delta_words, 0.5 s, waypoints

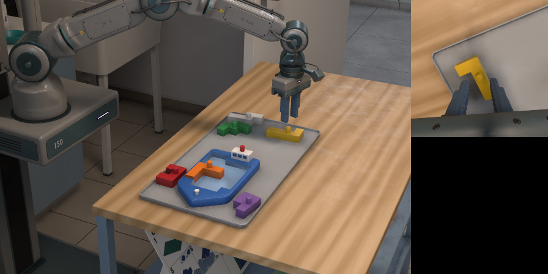R 229 807 1671, 0 100 1, -69 1 -72, 32. Base. Camera 885, 0 46 89, 100 0 0

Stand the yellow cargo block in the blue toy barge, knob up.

R down 38 away 1 tipaway 0 B500500500
